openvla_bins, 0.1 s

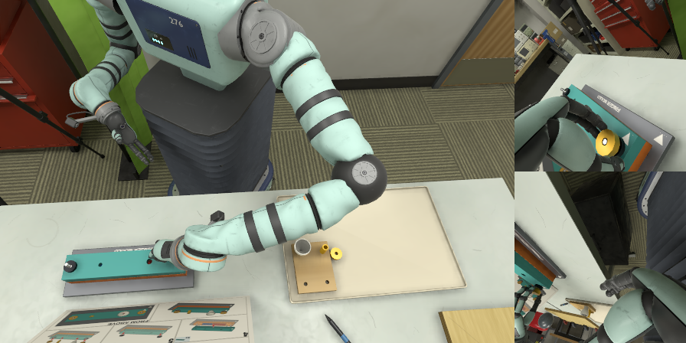R -309 -51 778, 57 57 -59, 39 45 81, 81, tips 13 -10 103, 18 89 104, 3 90 105. L -184 193 697, -1 50 87, 99 14 -7, 36, tips 13 -15 104, 17 -64 106, 4 -63 106. Base. Camera 792, 3 -50 -87

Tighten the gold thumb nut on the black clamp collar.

128 128 128 128 128 128 255 128 128 128 128 128 128 128 128 128 128 128 128 128 126 125 113 128 128 128 128 128 128 128 128 128 128 128 128
